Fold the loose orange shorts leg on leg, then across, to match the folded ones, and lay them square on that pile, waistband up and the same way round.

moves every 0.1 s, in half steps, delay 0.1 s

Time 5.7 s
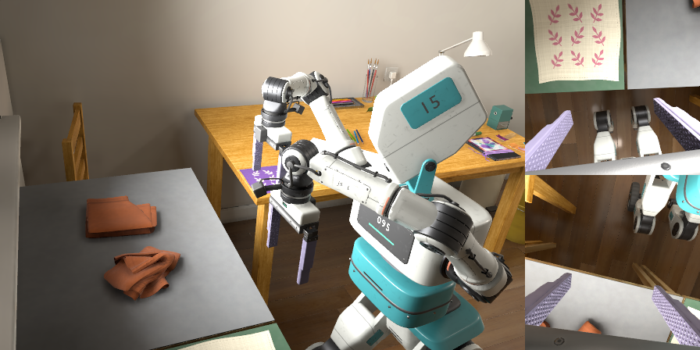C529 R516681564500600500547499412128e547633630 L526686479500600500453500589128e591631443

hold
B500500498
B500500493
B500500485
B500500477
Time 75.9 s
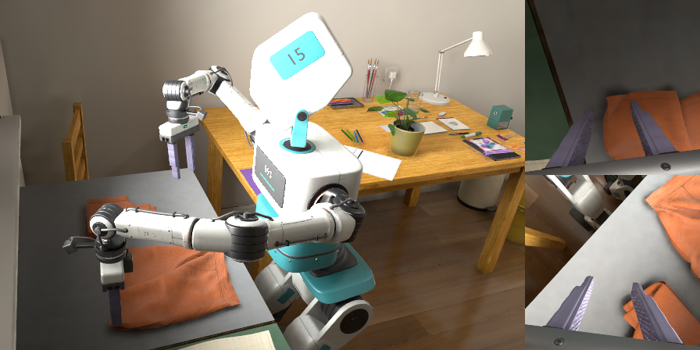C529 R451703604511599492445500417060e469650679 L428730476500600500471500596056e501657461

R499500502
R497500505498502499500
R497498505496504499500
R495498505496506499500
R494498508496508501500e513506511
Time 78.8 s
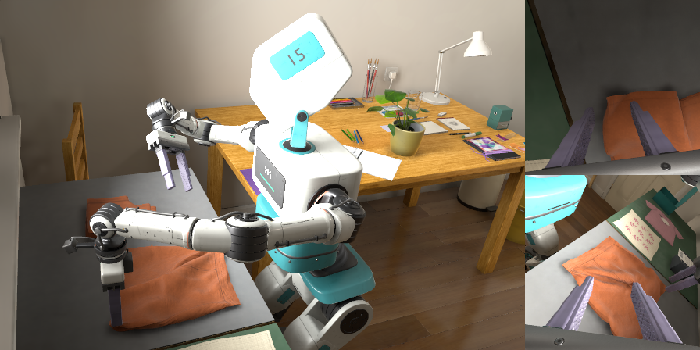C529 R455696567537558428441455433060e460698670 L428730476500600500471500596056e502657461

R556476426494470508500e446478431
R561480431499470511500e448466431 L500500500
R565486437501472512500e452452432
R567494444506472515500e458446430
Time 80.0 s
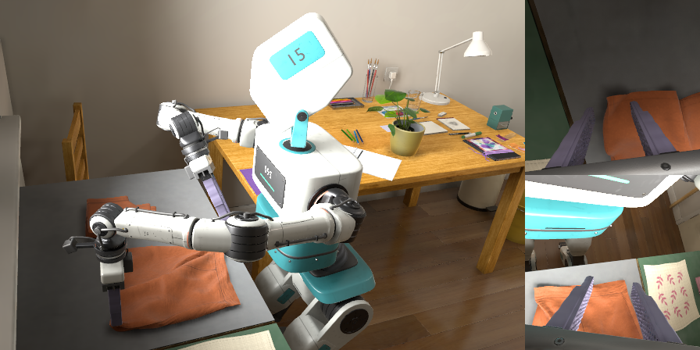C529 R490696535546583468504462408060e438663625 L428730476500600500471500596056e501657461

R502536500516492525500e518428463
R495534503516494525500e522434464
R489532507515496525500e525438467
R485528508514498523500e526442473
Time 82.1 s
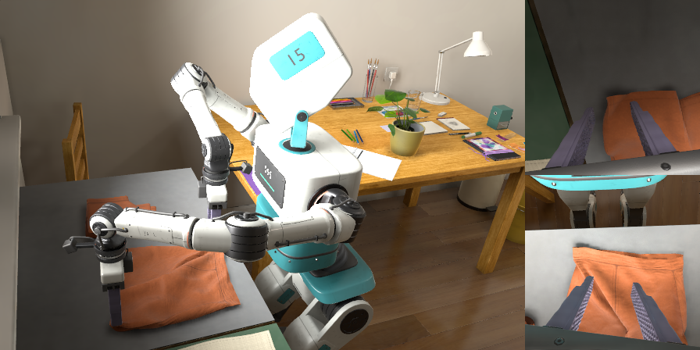C529 R481714537500600500521500402056e454627605 L428730476500600500471500596056e502657461

R530532431500492500496e520514423
R528532431500492500500
R528530431498492500500
R522522449498494500500e508532451
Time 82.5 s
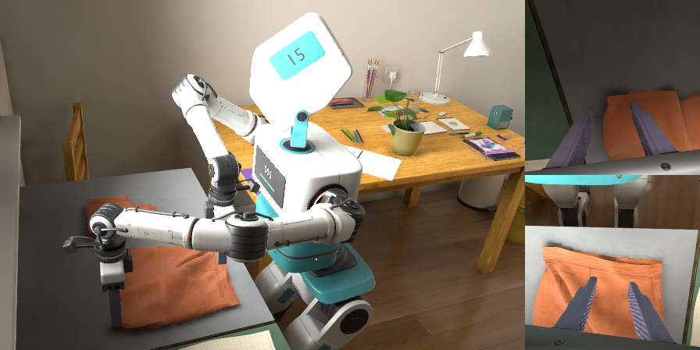C529 R487721523500600501527501404049e458631588 L428730476500600500471500596056e501657461

R511510477e485544479
Re468556496
Re465564500
Re469566499
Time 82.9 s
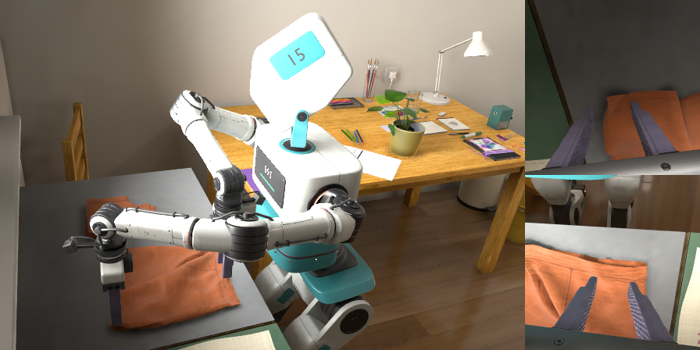C529 R490724516500600500529500404049e456641581 L428730476500600500471500596056e501657461

Re476566496
Re482570492
R505508486500498500497e497562478
R518520458500496500500
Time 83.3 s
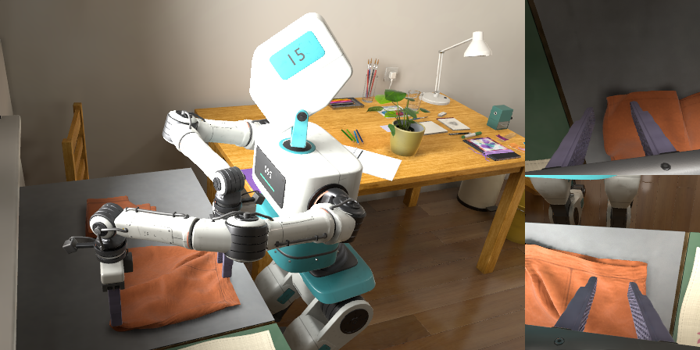C529 R490724516500600500529500404049e451655580 L428730476500600500471500596056e502657461

R522532449500494502500 L500506498
R517542461 L500520498
R511546477498496500500 L500530500
R506546484 L502532500
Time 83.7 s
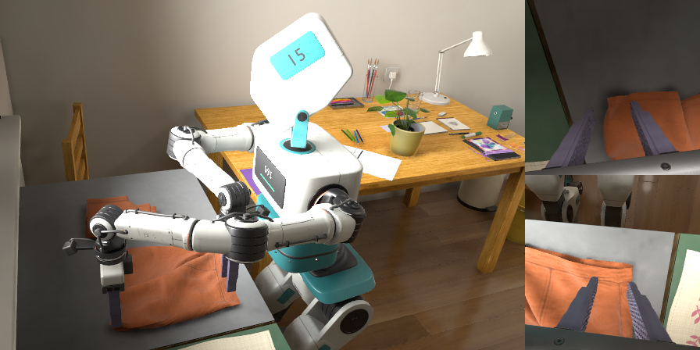C529 R494730508499600501532501405046e455662572 L428732476500600500471500596056e501658461

R505538486e504532491 L501528498
R504530493e501528496 L501522498
R501524498e500518498 L500518500
R500520500 L500516500
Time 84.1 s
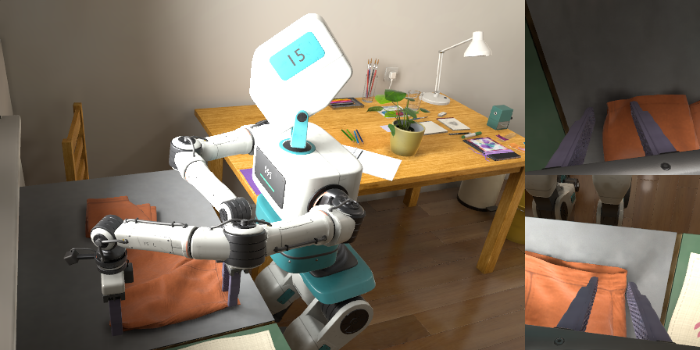C529 R495739505500600500533500406046e457668569 L428738476500600500471500596056e501661460

R500516500 L500512500
hold
R500502500500500500490 L500500500500500500490
R501502498500500500490
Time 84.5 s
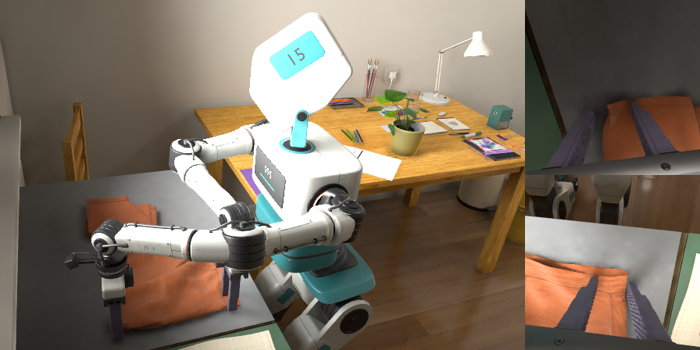C529 R495742505500600500533500406046e457670569 L428740476500600500471500596056e501662460

R501502496500500500490 L500500500500500500481
R502500493
R502500493498500500490 L500500500500500500491
R502502493498500499490
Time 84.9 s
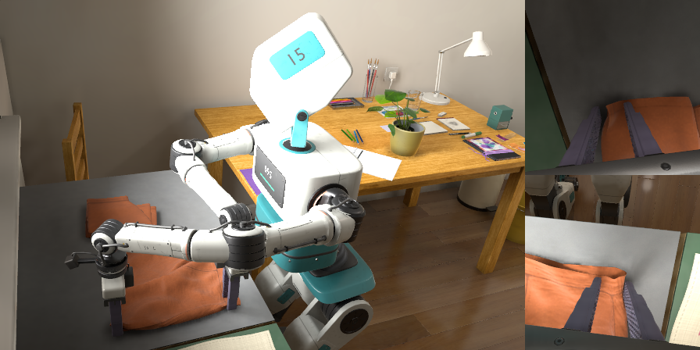C529 R496742504500600501533501406036e457670568 L428740476500600500471500596037e501662460

R502502493500498498490 L500500500500500500490
R502500493
R502502493500500500492 L500500500500500500491
R502502493
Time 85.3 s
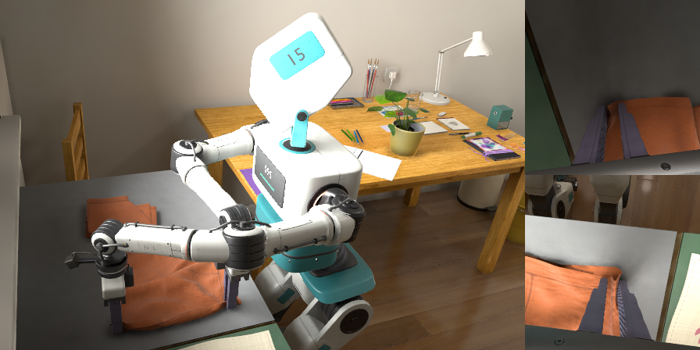C529 R496742503500600500534500406017e458670568 L428740476500600500471500596019e501662460

R502502493498500500495 L500500500500502500495
R502502493 L500500498500502500495
R503502495500500500500
hold
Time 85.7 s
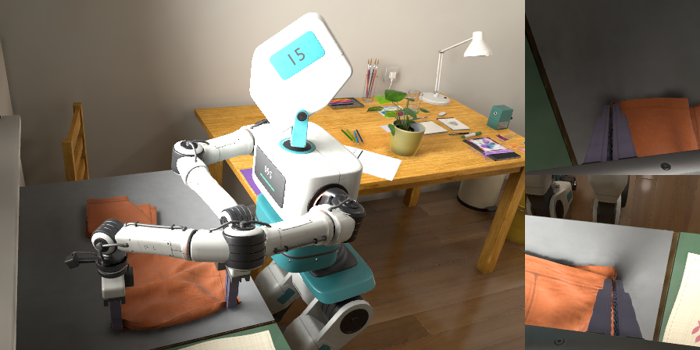C529 R496741502500600500534500406005e459670567 L428740476500600500472500596003e501662460

hold
hold
L502482493505498503500
L507466486511496503500
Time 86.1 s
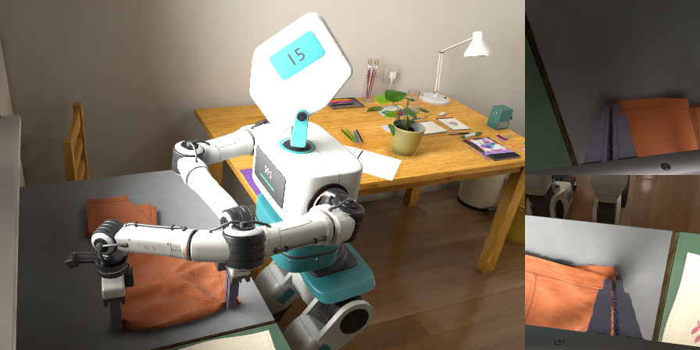C529 R496741502500600500534500406005e459670567 L428740476500600500472500596003e502661459

L505474486
L501492496502498501500
hold
L500500500500500500500
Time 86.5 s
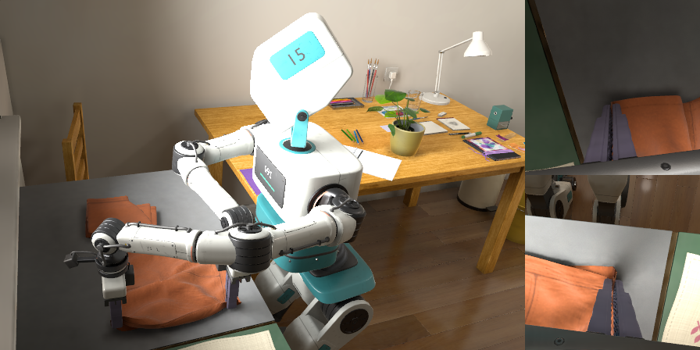C529 R497741502500600500534500406005e459670567 L429736474498600505470495595003e504661457

R500502498498500500500 L500498498
R500496498491500496500 L502488493506498500500
R500488498484498494500 L505474488511496503500
R500482500482498492500 L506468484514496505500e524486480
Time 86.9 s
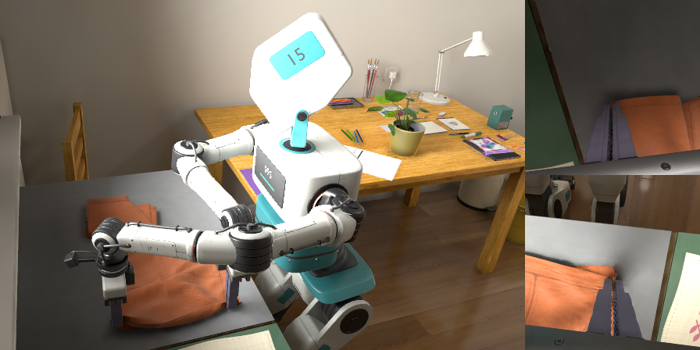C529 R497741501501600497534497406005e458670568 L429735473498600506469493595003e505661456

R502480500482498492500 L506468484514496505500e520486483
R501478498484498494500 L506470484516494504500e524496480
R501476498488498495500 L507474486516494504500
R501472498491498496500 L507474486516494506500
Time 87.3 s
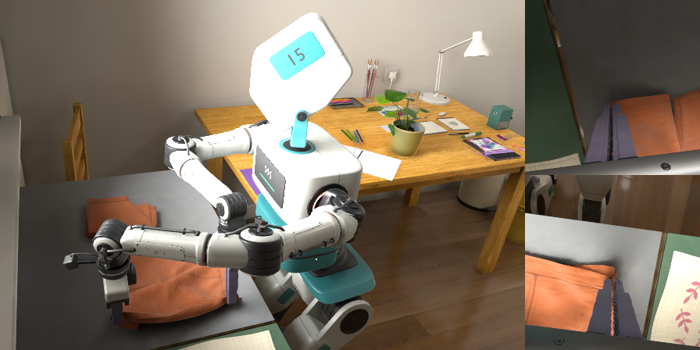C529 R497736501506598483535482408004e451670576 L431727469493598518466481592003e511659451

R501472498493498498500 L507474486516494506500
R501474498493498498500 L507474486516494506500
R501476498493498496500 L505476486514494505500
R502484500495500497500 L504484493509496504500
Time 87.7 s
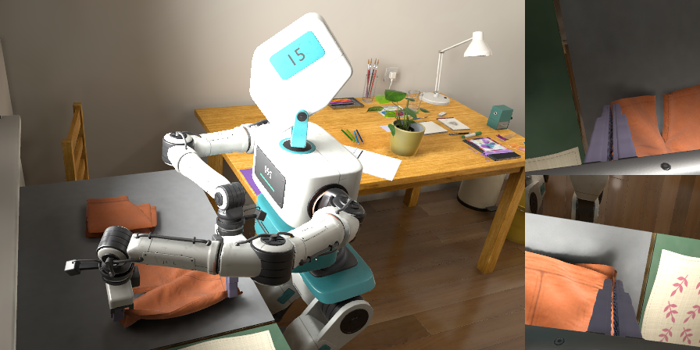C529 R497731501508597478536477410004e450668578 L432722467488595528463470588003e515659447

hold
hold
hold
hold
hold
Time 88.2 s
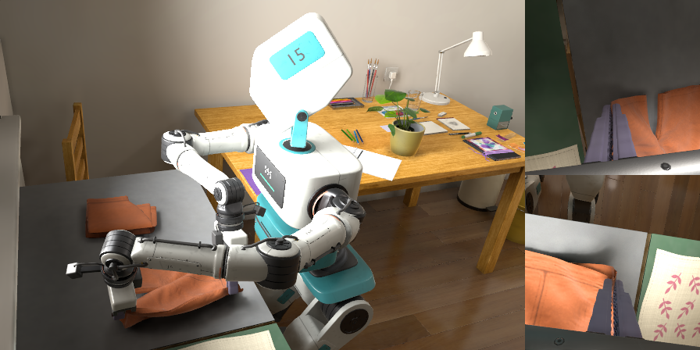C529 R497729501510597476535474410004e449668579 L433720466486594531462466586003e517660446

hold
R497488513 L494480518498502500500
R494476526502500501500 L490458533497502503500
R494470532504500501500 L488448542495502505500
R493472531504500501500 L489450540493504506500
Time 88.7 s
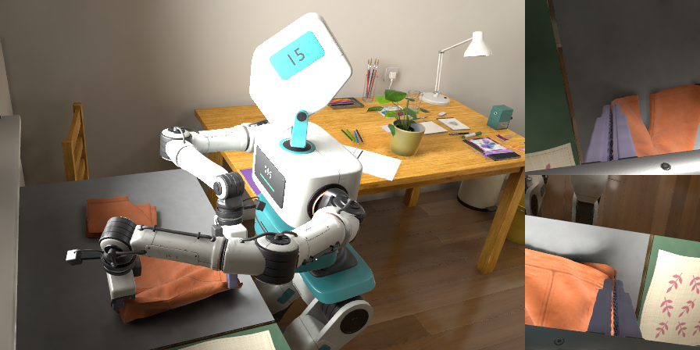C529 R496726504509597477535475410004e448667581 L431714471485594530464467587003e516657447

R494474532504500501500 L488454542493504504500
R492476535504500501500 L487456548493502504500e487466522
R493480539 L486462551492502502500
R492484541502502501500 L485470555490502502500
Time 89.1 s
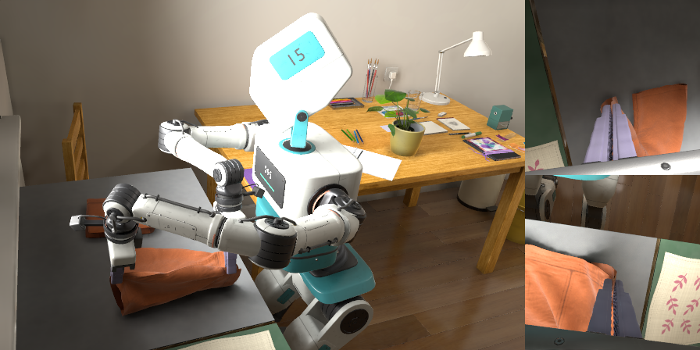C529 R495720513508598480536478409004e445663587 L428703482483596524467471590003e513649452

R490488544 L484476560488502503500
R490490544500504500500 L485478564488502503500
R490492544 L483484564488502501500
R490496544498502499500 L481490564486502501500e469474549
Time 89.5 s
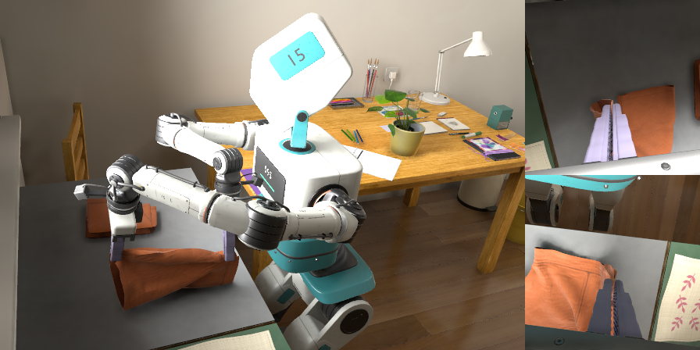C529 R493718521507598480534478408004e443662593 L425699493482597517468478592003e509646458

R490502544495504497500 L481500564486502503500e471476548
R492506543493504498500 L483510564488502503500e469484549
R492510541493502496500 L483518566488502503500
R491512539491502496500 L481522566488502503500
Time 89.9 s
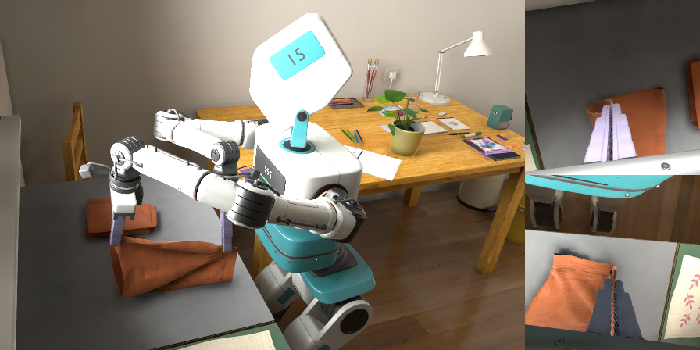C529 R491718530508597475531474409004e440663604 L421700508481598507470487595003e502641468

R493514537489504497500 L481526564488502503500
R493516537489504497500 L482530562490500502500
R494518532491502496500 L483536558490500502500
R495518528491502496500 L484542553490502502500
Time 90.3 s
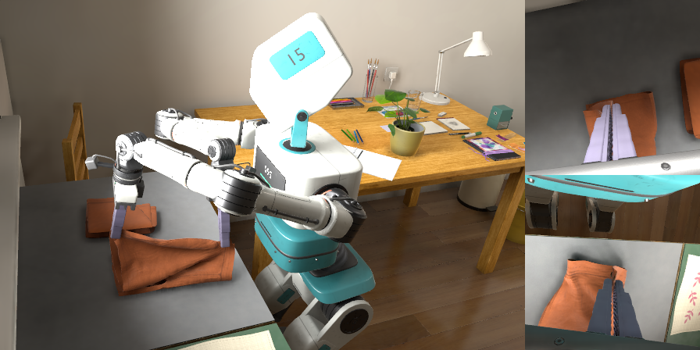C529 R489722539510594466528465411004e437670622 L417707523479598498471496596003e494643483

R494520524491502496500 L486546551492502502500e476514551
R495522522489504497500 L487548548492502502500e478516551
R496522524489504497500 L485548547492502502500e478522553
R495520522491502496500 L486546545492502502500e480524552
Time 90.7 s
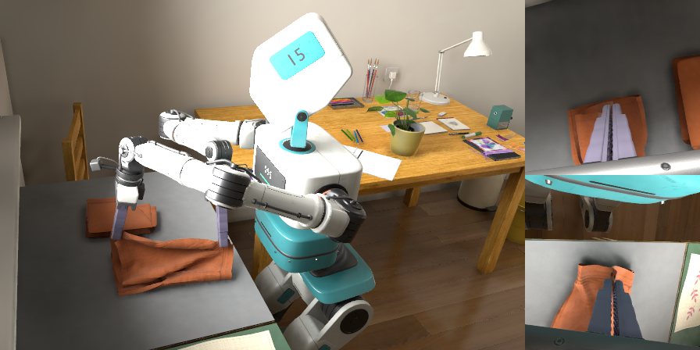C529 R488726544512590459525457413004e438676634 L414718534478597492472502596003e489647494

R497512513 L493528529
R501504504498500500500 L498508509
R502500500
hold
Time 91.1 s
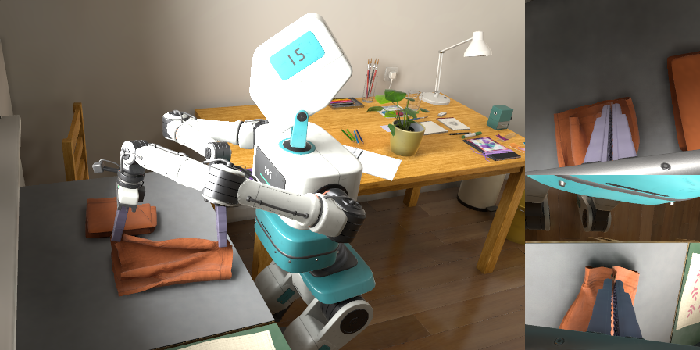C529 R487728546512589456524455414004e439678639 L413721537477597490473503596003e488649498

hold
hold
hold
R503490489504500501500 L505476478503498497500
R504478476509498502500 L512452456505498497500
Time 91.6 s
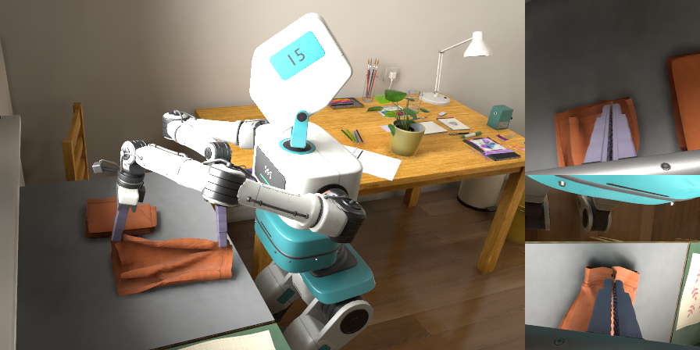C529 R487728546512589457524455414004e439678639 L413721537478597491473503596003e488649498

R505474470511496501500 L515442445508498498500
R505476472509496502500 L516444447508498498500
R505478472509498504500 L514446447505498497500
R507478469509498504500 L515452445505498495500e524478463
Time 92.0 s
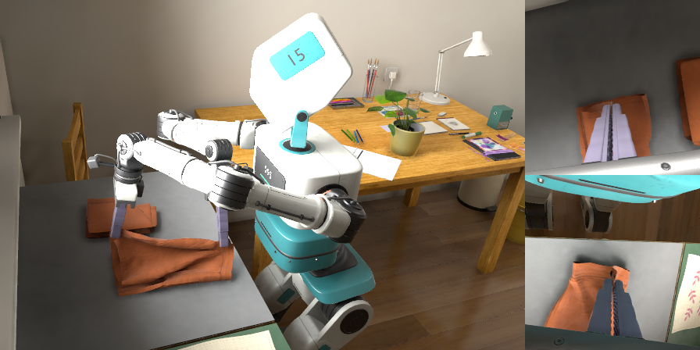C529 R488722540511593464527462412004e437673626 L416708525479598496471498596003e492644487

R507480469509496502500 L518462440505498495500e523482461
R506484468509496502500 L519470436505498497500e524490455
R508488465509498504500 L519478434505498495500e526496454
R508490465507498504500 L520482431505498495500e524498457
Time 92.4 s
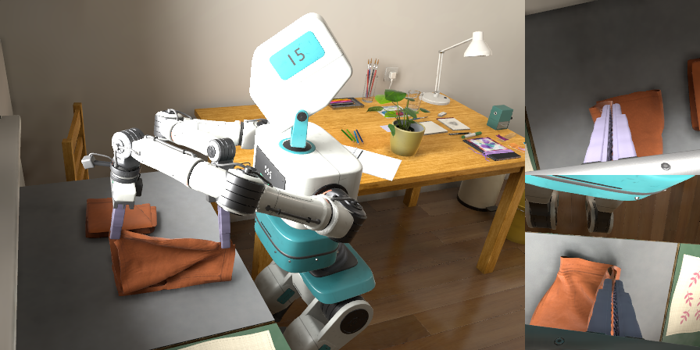C529 R490719533510595471530469410004e438667613 L420701512482598499470495595003e497640478

R508490465507496502500 L520482431505498495500e525498459
R506490468507496502500 L521484435505498495500e524500463
R503494479505498503500 L513490460
R502498493
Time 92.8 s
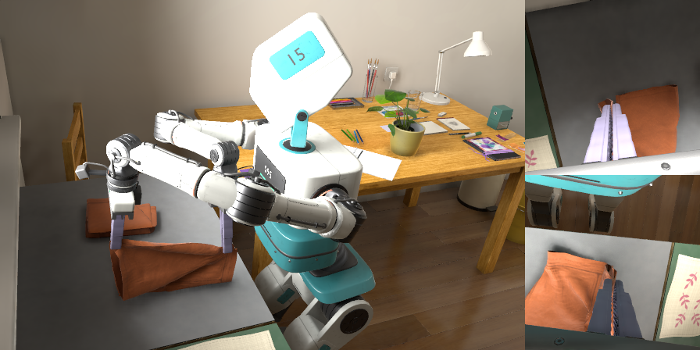C529 R491716526508597477533475409004e440663602 L424697498486599503468492594003e503640469

hold
L498500500
hold
L500500500500498500500
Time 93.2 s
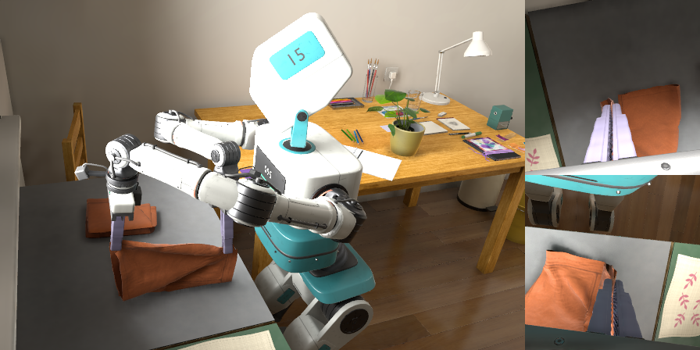C529 R492716525508597477533475409004e441662600 L425697497486599503468493594003e503640468

hold
hold
hold
hold
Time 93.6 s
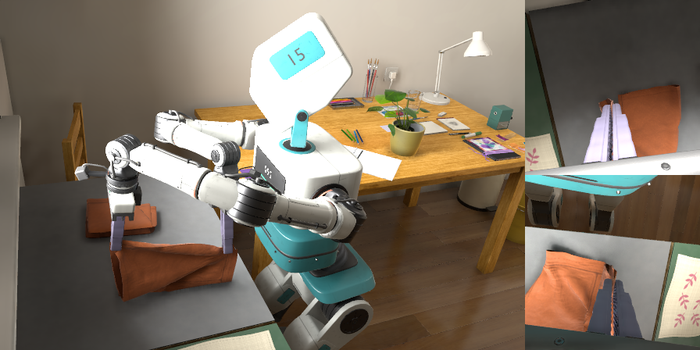C529 R492716525508597477533475409004e441662600 L425697497486599503467493594003e503640468

R500500500502500500500
hold
hold
hold
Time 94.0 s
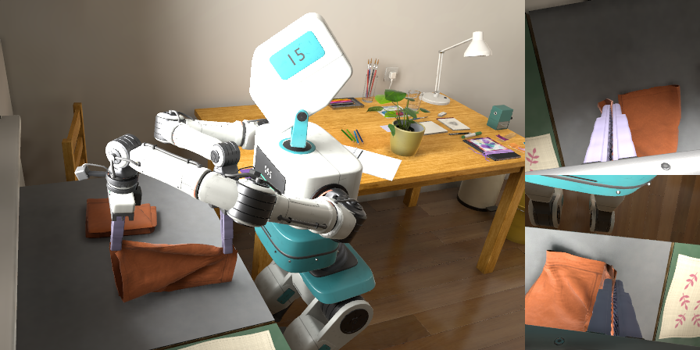C529 R491716525508597477533476409004e441662600 L425697497486599503467493594003e503640468

hold
hold
hold
hold
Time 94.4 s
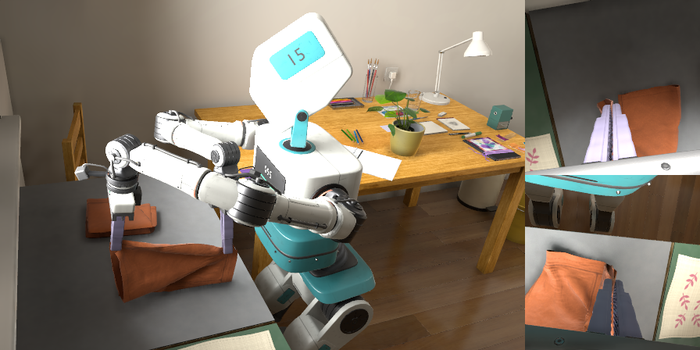C529 R491716525508597477533476409004e441662600 L425697498486599503467493594003e503640468

hold
hold
hold
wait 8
R496504509498500499500 L495510512496502499500
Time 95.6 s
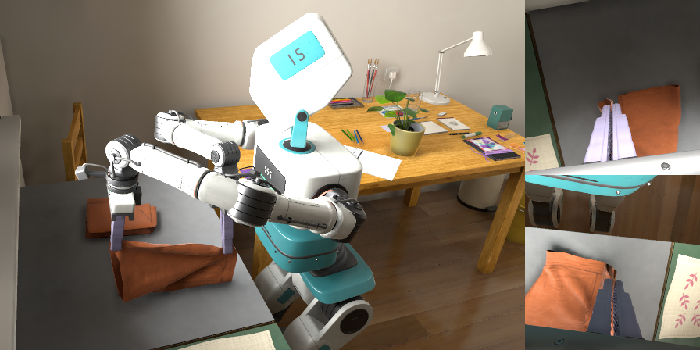C529 R491716525508597477533476409004e441662600 L425697497486599503467493594003e503640468

R495508520493500498500 L491518523494502500500
R494510524493500498500 L489524530492502500500
R496512524493500498500 L489524530
R496516526495502495500 L487532538494500501500
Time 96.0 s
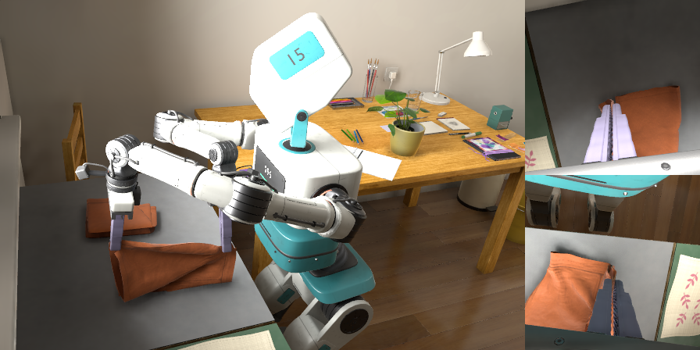C529 R490718529509596474532472410004e439665606 L423700502487599499468497595003e500641472

R493520529497504495500 L483538549495502503500
R491522531496504493500 L483542556
R493522531496504493500 L483544556497502505500e480510534
R495524530497504495500 L483550558497502505500
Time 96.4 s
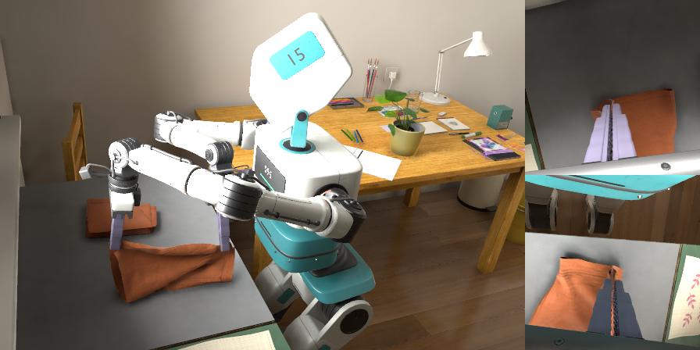C529 R489722536513594469528467410004e437671619 L419709513485599496469499595003e494644480

R495528530497504495500 L484552560497502505500
R493530531497502495500 L482556558497502505500
R493530529499502494500 L482556558497502505500
R496528526499502496500 L486550551497502505500
